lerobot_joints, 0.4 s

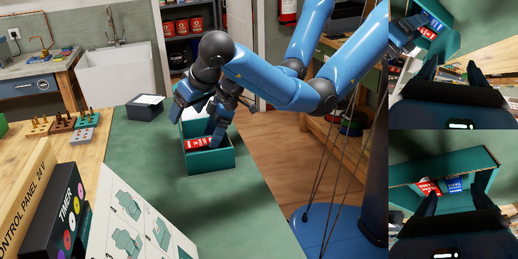R joints -36 34 80 -15 -94 34, 612 97 975, 42 -1 -91, 4 100 1, 80. L joints 13 47 83 38 -112 -51, 693 224 1135, 31 -52 -80, 86 52 0, 70. Torso joints 694. Base. Camera 765 1008 1493, -10 -88 -46, -98 17 -11
{"right_j1.pos": -35.7, "right_j2.pos": 34.3, "right_j3.pos": 80.4, "right_j4.pos": -14.9, "right_j5.pos": -94.0, "right_j6.pos": 34.1, "right_grip.pos": 85, "left_j1.pos": 12.8, "left_j2.pos": 47.0, "left_j3.pos": 83.1, "left_j4.pos": 38.0, "left_j5.pos": -111.7, "left_j6.pos": -51.4, "left_grip.pos": 75, "t1.pos": 693.6, "forward.pos": 0.0, "left.pos": 0.0, "turn_left.pos": 0.0}

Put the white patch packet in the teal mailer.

{"right_j1.pos": -30.0, "right_j2.pos": 29.7, "right_j3.pos": 95.8, "right_j4.pos": -13.2, "right_j5.pos": -103.6, "right_j6.pos": 26.5, "right_grip.pos": 85, "left_j1.pos": 12.8, "left_j2.pos": 47.1, "left_j3.pos": 83.1, "left_j4.pos": 37.9, "left_j5.pos": -111.7, "left_j6.pos": -51.4, "left_grip.pos": 75, "t1.pos": 693.5, "forward.pos": 0.0, "left.pos": 0.1, "turn_left.pos": 0.0}
